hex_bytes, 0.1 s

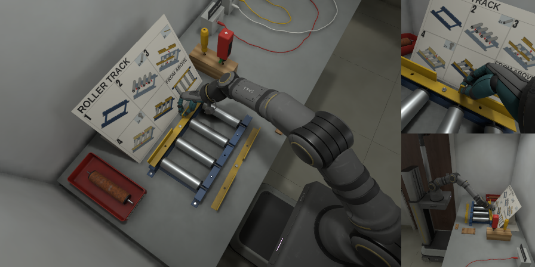R -60 728 353, -31 88 -36, -82 -5 57, 0, tips 13 35 104, 20 45 105, 4 45 105. Base. Camera 813, 0 94 35, 100 0 0

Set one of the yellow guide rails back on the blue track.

7F6800812800800800FFF800800800800800800800800800800800800
